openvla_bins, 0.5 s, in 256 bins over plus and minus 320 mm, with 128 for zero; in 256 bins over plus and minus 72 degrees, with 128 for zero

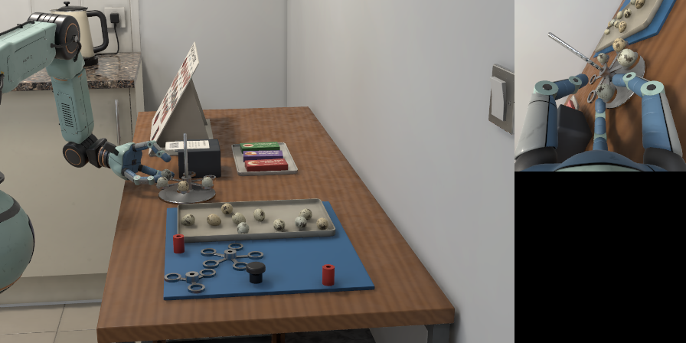R -230 -3 1957, 90 22 -39, -14 97 22, 42, tips 0 -29 147, 25 14 146, -26 15 146. Base. Camera 637, -1 -95 -30

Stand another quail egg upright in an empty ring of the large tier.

124 133 111 135 88 112 76 128 128 128 128 128 128 128 128 128 128 128 128
